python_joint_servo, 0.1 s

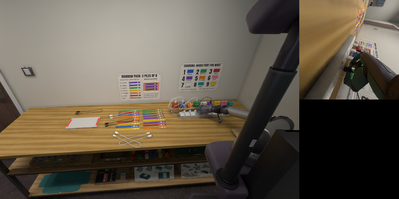R joints 58 100 74 86 -36 17 -141, 688 14 57, 87 10 -49, -12 99 -1, 5, tips 19 32 107, 18 60 108, 7 45 63, -10 43 56, -22 42 51. Torso joints 722. Base. Camera -391 468 823, 85 2 -52, 2 -100 0
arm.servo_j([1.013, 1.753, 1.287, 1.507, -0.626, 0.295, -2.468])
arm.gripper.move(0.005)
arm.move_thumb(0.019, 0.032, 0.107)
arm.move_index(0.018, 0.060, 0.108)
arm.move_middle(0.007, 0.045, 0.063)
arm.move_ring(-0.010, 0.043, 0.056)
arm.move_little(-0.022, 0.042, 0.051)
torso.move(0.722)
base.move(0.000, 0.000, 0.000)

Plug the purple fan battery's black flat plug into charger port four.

arm.servo_j([1.034, 1.844, 1.340, 1.468, -0.609, 0.360, -2.513])
arm.gripper.move(0.000)
arm.move_thumb(0.020, 0.050, 0.096)
arm.move_index(0.022, 0.041, 0.096)
arm.move_middle(0.006, 0.045, 0.063)
arm.move_ring(-0.010, 0.043, 0.055)
arm.move_little(-0.021, 0.042, 0.051)
